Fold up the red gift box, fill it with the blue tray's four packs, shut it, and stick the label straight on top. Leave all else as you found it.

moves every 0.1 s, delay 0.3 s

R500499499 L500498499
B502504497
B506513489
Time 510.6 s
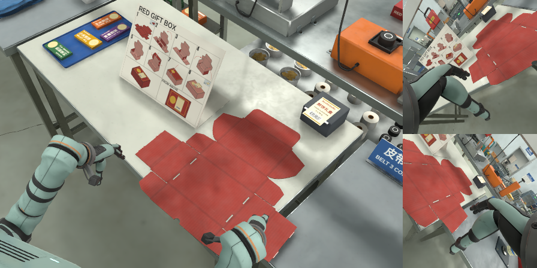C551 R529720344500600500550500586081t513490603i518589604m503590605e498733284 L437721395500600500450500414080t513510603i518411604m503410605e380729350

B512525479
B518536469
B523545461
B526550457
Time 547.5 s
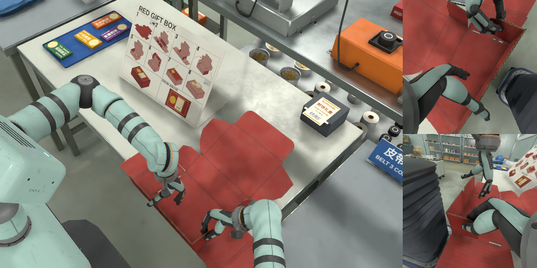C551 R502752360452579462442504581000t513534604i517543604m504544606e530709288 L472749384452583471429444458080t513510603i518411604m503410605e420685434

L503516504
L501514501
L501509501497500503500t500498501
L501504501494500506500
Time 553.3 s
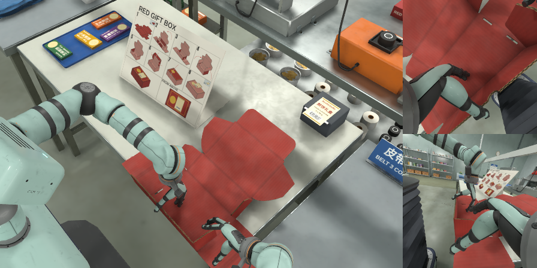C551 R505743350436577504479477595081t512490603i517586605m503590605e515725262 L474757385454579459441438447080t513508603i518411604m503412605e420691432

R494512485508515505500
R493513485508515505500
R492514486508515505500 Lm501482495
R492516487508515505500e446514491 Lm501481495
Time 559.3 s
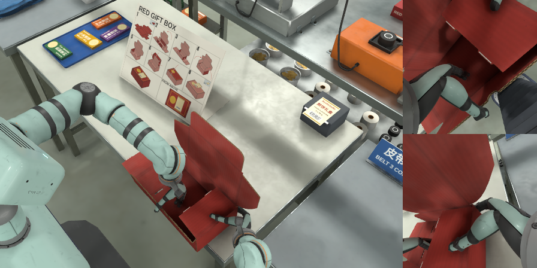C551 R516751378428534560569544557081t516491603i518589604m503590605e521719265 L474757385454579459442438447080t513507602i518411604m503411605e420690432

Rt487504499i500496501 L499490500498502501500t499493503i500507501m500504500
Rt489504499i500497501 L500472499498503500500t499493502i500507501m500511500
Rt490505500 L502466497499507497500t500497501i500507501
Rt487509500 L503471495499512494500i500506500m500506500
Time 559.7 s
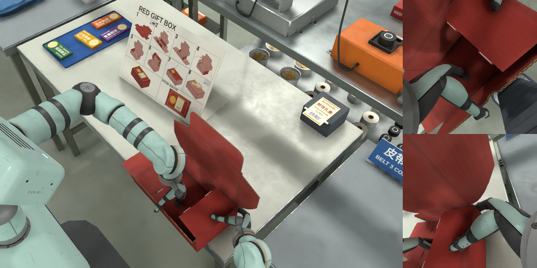C551 R516751378428534560569545557081t515491603i517588605m503590605e522719265 L474756385454578459442438447080t513507603i518413605m504409605e420690432

R497502498i500499500m500498500 L504479494499515492500m500504501
Rt489509501m500499500 L505485493499516492500t500490501i500504501
Rt494508501 L506489493499516492500t500500499i500501500m500501500e499507499
Rt492508501i500501500 L507491493500516492500t500498500m500501500e500509498
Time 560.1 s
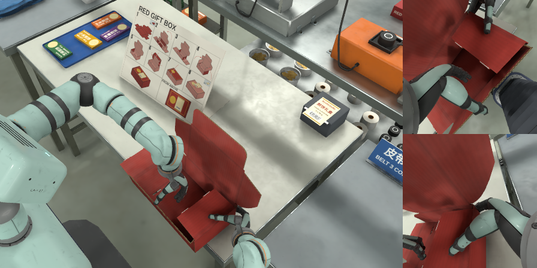C551 R515752379428534560569545557081t514487602i518588605m503587606e521719265 L476745384453580463434441454069t513503605i518421606m504420605e420684434

Rt493507500m501499500 L507492493500516492500t500500499m500501500
Rt494507501i500500499 L507492493499515492500t500484500i500509500m500507499
Rt495507501 L507493492499515492500t500499500i500499500m500501500
Rt495507501 L507494492499516492500m500499500
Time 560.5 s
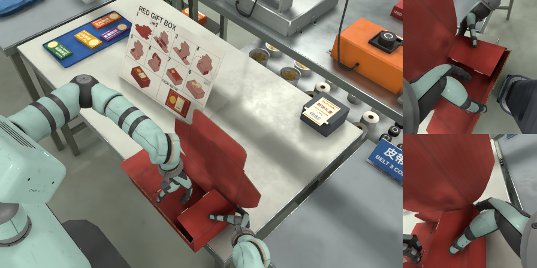C551 R515752379428534560569545557081t515488602i518588605m503588605e521719265 L479740382456586474418450473064t513500605i518424606m504422605e420685434

Rm499501500 L507495492499516492500m500497500
L506496492499515492500
Ri499501499 L507496492499515492500
Rm500501500 L507497492499516492500
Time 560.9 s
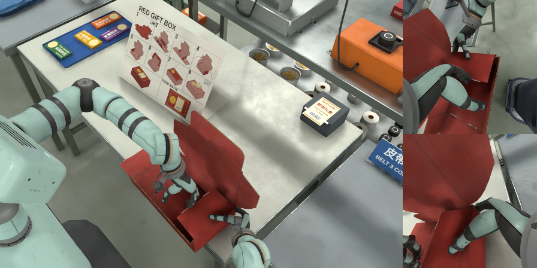C551 R515752378428534560569545557081t516487601i518588605m504588605e521719265 L483738378462591484408461498059t513496605i518424606m504425605e420688433

Ri499502499 L508498491499516491500
L508499491499515492500
L507499492499515492500
Ri500502499 L508499492499515491500
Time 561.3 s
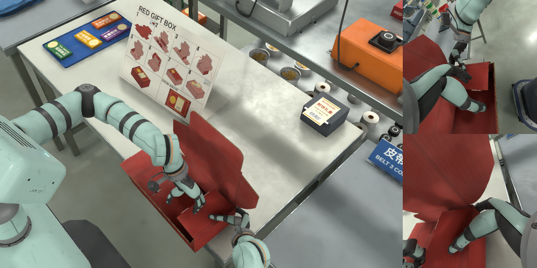C551 R515752378428534560569545557081t516488601i518588605m503589605e521719265 L487737375470595491406473521062t513498605i518423605m504424605e421692431

L508500492500515492500
Ri500503499 L508500491500516492500
L508501491500516491500e502515492
L508501491500515491500
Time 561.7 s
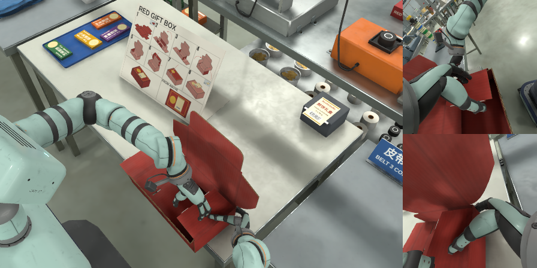C551 R515752378428534560569544557081t516488601i518588605m503589606e521719265 L491737372480598495410483540062t513498605i518423605m504424605e421697429

L508502491500515492500
L508506491500515492500
Ri499499500 L506515493500511494500
L503525495500505497500
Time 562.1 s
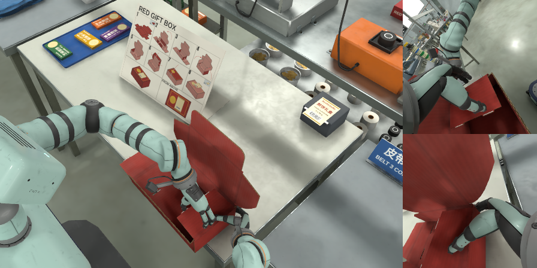C551 R515752378428534560569545557081t516488602i518591604m503590605e521719265 L496738367493600499422495563062t513498605i518423605m504424605e422702426

Ri500499501 L502529498
L500529499
Rt499504501 L498527500t500498500
Rt497504501i500497501 L498524501500500499500
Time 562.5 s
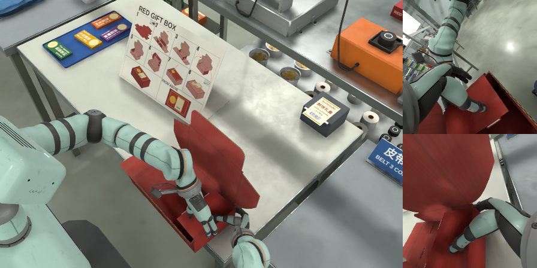C551 R515752378428534560569545557081t515489602i517590604m503590605e521719265 L499746365500600499431500573063t513499605i518423605m504424605e423708422

Rt498503501 L498516501
Rt497503501 L498507500
L498503500500500500500t500496500
Rt499504501 Lt500495500
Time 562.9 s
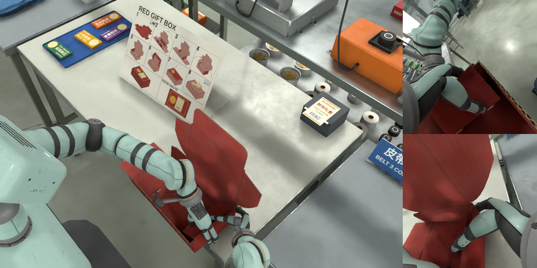C551 R515752378428535560569544557081t513491602i518590604m504590605e521719265 L499757365500600500431500573064t513500604i518423605m504424605e421714419

Rt497504500 L499501500t500497500i500501500m500502500
Rt500503500 L499501499t500498501i500504500m500505500
R498499500t497503500 L500501498t500499501m500505500
L500501498i500504500m500505500
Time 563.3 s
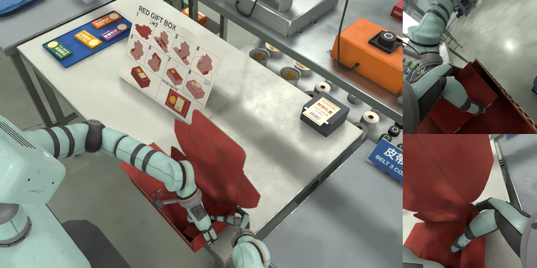C551 R515752378428535560569544557081t514491602i518589604m504590605e521719265 L499758365500600501432499573064t512500604i518423605m504424605e421715419

L500501498t501498500i500504500m500505500
L500500498t501498500i500505500m500505500
R498498500t499502500 L500500498499501499500i500505500m500505500
Rt497502500 L500501498i500505500m500505500
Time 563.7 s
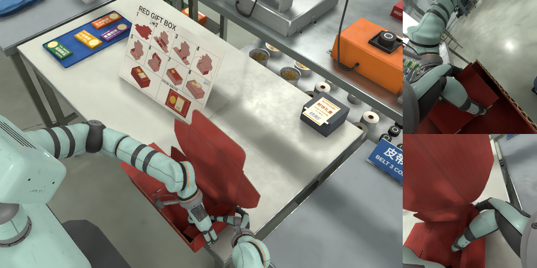C551 R515752378428535560569544557081t513492602i518589604m504590605e521719265 L499758364500600501432499573062t512503604i518428605m504430605e421715418

Rt501502501 L500500498i500505500m500505500
Rt497502500 L500500497i500505500m500505500
Rt498502500 L501500497i500505500m500505500
L501500498i500506500m499500500
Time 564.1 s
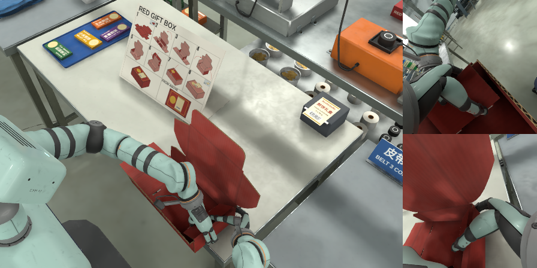C551 R515752378428535560569544557081t512493602i518589604m504590605e521719265 L500758364500600500432500574056t513504604i518434605m504436605e422715418

R498498500t499501500 L500500498500501500500i500506500m500499500
Rt500501501 L500500498i500503500
Rt502500501 L501500498t499489501i500504499m500503499
Rt498501500 L501499498t498488501m500504499
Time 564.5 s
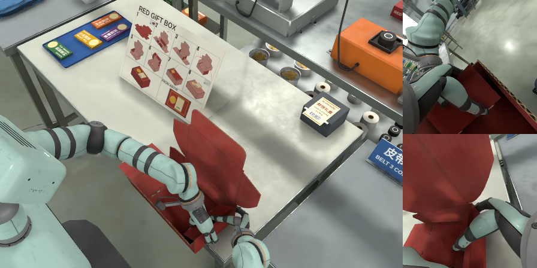C551 R515752378428535560569544557081t512494602i518589604m504590605e521719265 L500758363500600500432500574052t514504604i518439606m504439605e423715417

Ri501500500 L501499498
R498498500t502497501 L501499498
Rt504495501 L501499498t497490501m500501500
R498498500t500496500 L501499498499501499500
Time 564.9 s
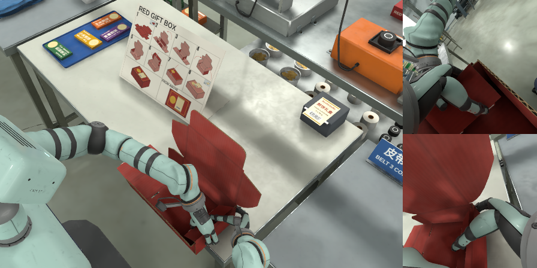C551 R515752378428535560569544557081t512494603i518589604m504590605e521719265 L501758362500600501433499574050t515503604i518441605m503440605e424715417

Rt496499499 L500499498
Rt496499499i499501500 L500499498
Rt497499499 L501499497t496489501
R498498500t499499499 L501499497500501500500
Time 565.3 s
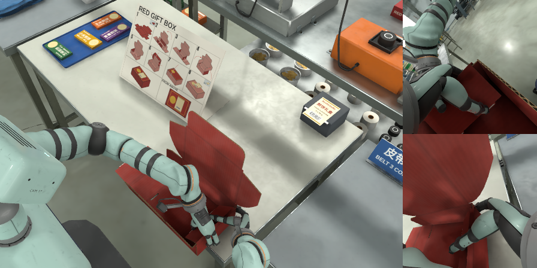C551 R515752378428535560569544557081t514490603i519589604m504590605e521719265 L501758361500600500433500575050t516503604i518441605m503441605e424715416

Rt501500500 L501499498t495490501
R499498500t502500501
Rt501501501i500499500
Rt501501501
